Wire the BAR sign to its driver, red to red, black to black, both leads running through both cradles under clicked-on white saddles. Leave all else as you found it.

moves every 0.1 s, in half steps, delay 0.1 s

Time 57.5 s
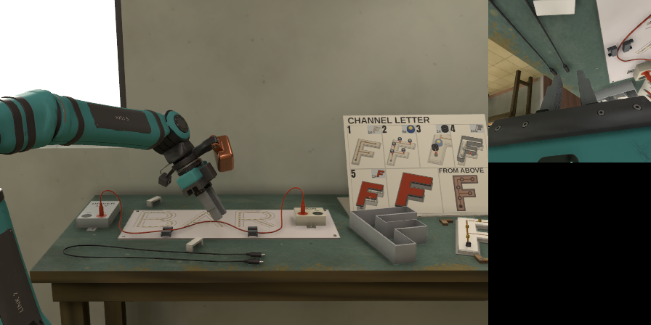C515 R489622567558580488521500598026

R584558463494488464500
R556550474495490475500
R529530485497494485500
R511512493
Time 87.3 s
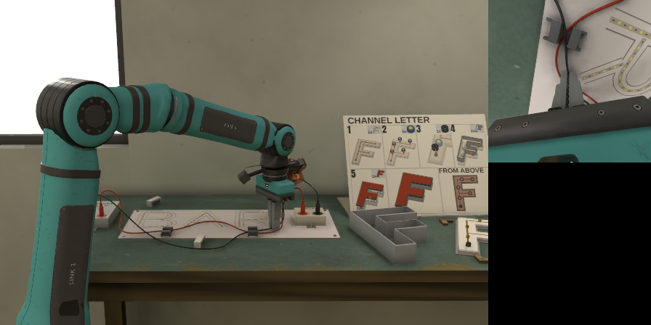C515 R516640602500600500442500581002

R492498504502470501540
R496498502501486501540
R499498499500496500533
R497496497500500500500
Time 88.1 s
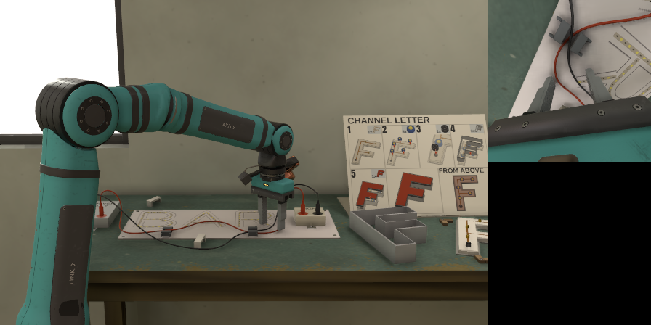C515 R515640603500600500429500570052

R493486493
R486470489500502500500
R477454483500508500500
R459446473500520500500
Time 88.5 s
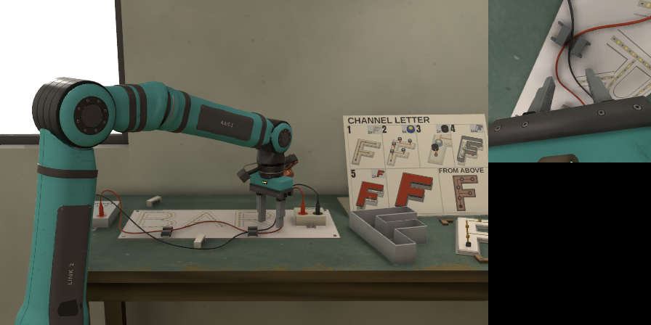C515 R513636602500600500430500571052

R436446462500536500500
R407458450500554500500
R389472440500568500500
R377486436500576500500
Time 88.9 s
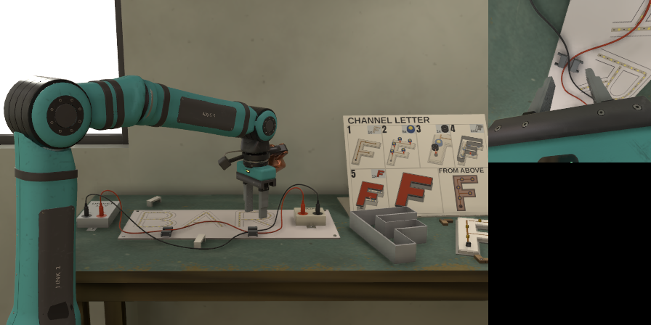C515 R499628594500600500453500588052

R374494434500578500500
R379504436500574500500
R387510441500568500516
R411514454500554500500
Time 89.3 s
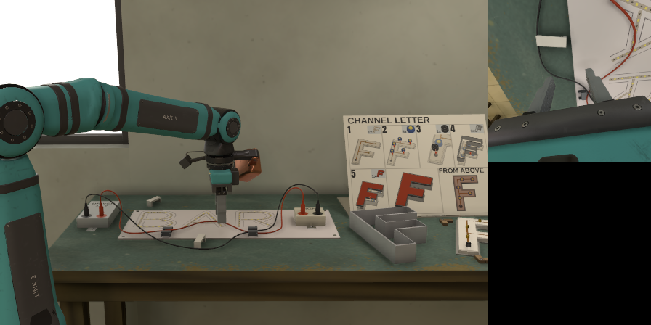C515 R477629583501600500498500600055

R439512468500538502500
R469506482500520502500
R487502491
R495498497500502500500
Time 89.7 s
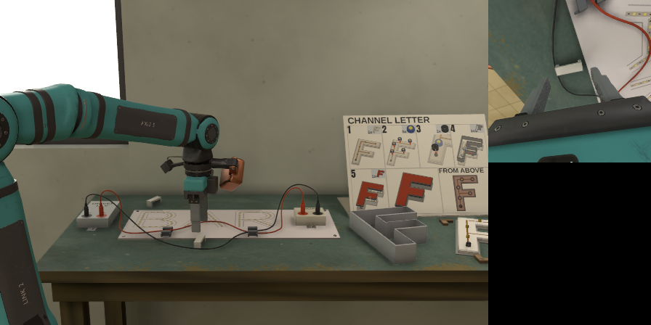C515 R469631579500600500515500599068

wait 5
R500498498
R502498498
hold
hold
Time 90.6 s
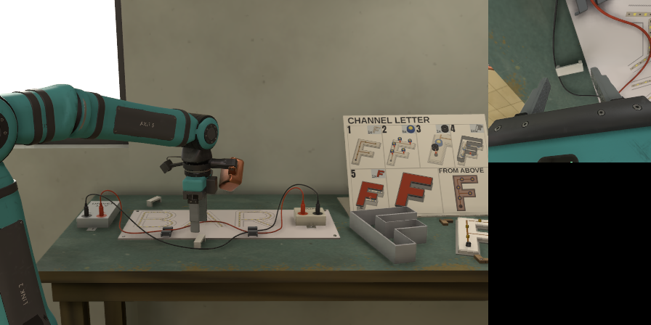C515 R469631579500600500515500599068

hold
R500506498
R500514498
R498528498
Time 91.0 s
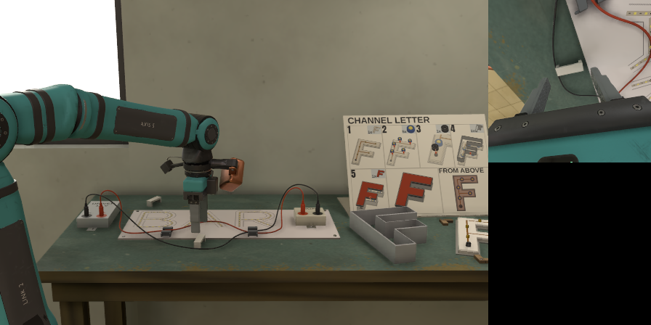C515 R470632579500600500515500599068

R498536498
R498538498
R500532498
R500522500500500500500
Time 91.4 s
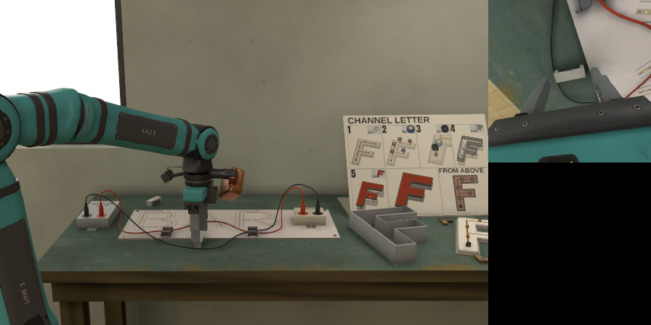C515 R469638579500600500515500599068

R500514498
R498506498
hold
hold
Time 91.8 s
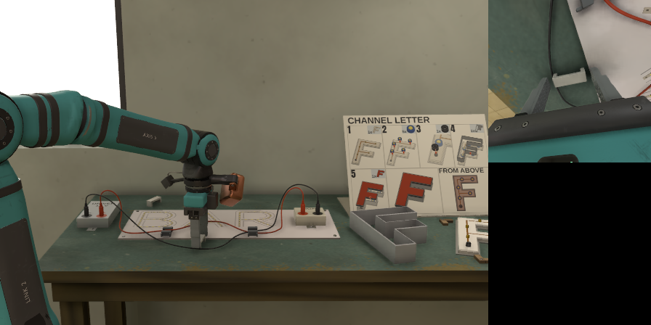C515 R469640579500600500515500599068

R500498500500500500460
R500498500500500500460
R500498498500500500460
R500498498500500500490
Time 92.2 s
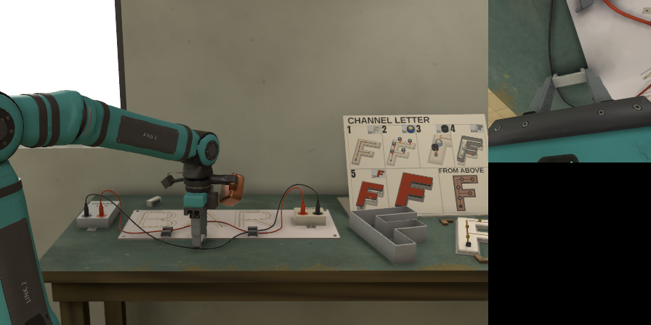C515 R469640579500600500515500599051

R500498498500500500490
R500498498500500500490
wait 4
R498488498
R502478500
R517460507500498500500
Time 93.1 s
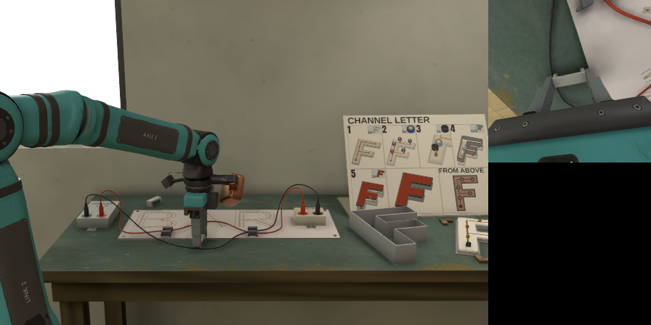C515 R469640579500600500515500599051

R537452519500496500500
R570454534500492500500
R594464547500488500500
R608480554500486500500
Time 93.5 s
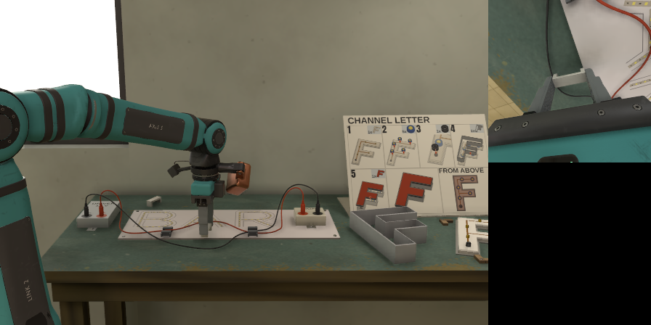C515 R477632583500600500512500599051

R609494552500486500500
R595506546500488498500
R577512537502488498500
R551512525502490498500
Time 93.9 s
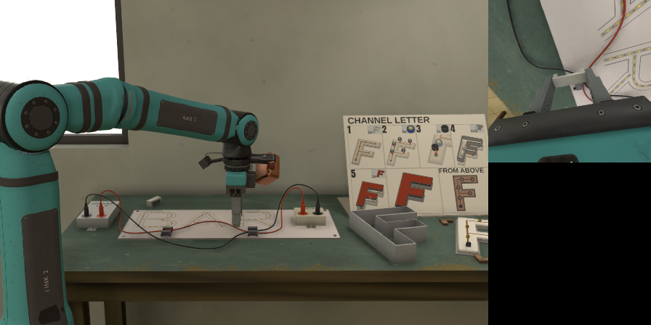C515 R496632592499600499504501600051

R532510515
R516504508500496498500
hold
hold
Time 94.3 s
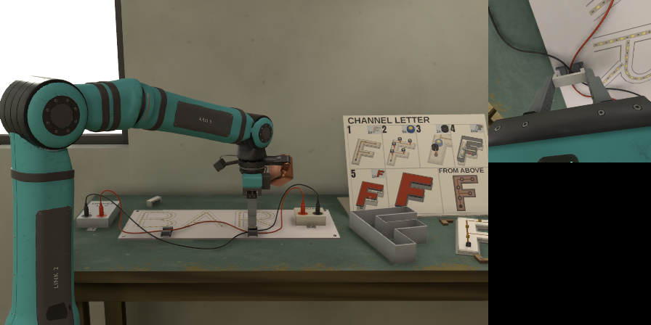C515 R502633595500600500500500600051

hold
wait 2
R498500498
R498504498
R498508498
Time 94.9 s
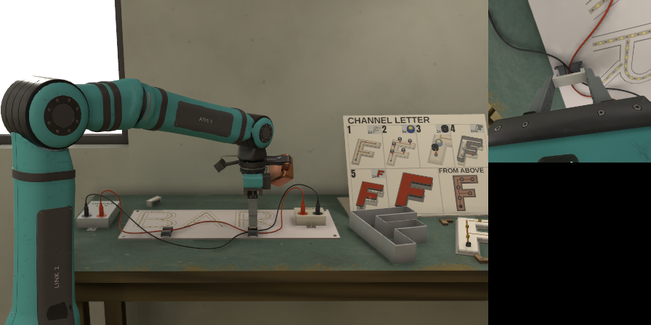C515 R502634596500600500499500600051

R498512498502502502500
R498514498
R498514498
R498514498
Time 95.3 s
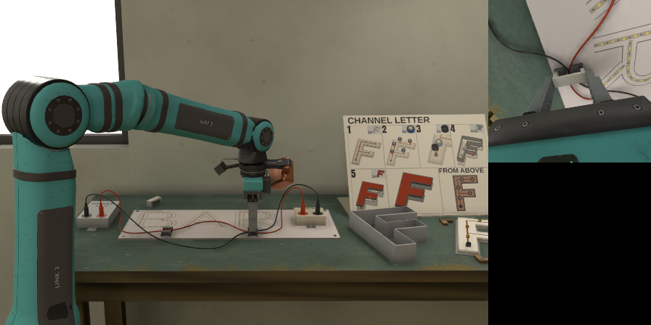C515 R502636596499600500500500600051

R498516498
R498516498
R498516498
R500514498
